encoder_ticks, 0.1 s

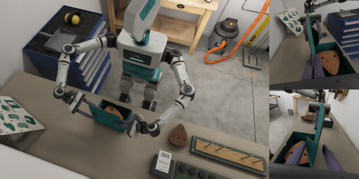R joints 100 41 -108 65 -15 67 -85, 582 -113 157, 2 88 -47, 100 -3 -1, 60. L joints 98 29 -105 59 -17 64 -83, 591 24 158, -3 -88 -47, -100 3 0, 3. Torso joints 331. Base. Camera 908 228 1151, -50 -15 -85, -33 94 3
3187,2520,814,2787,1873,2805,1078,60,3158,2383,853,2724,1860,2773,1107,3,331,0,0,2048

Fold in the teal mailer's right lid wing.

3188,2523,814,2791,1872,2800,1080,60,3158,2383,853,2725,1860,2772,1107,1,331,0,0,2048
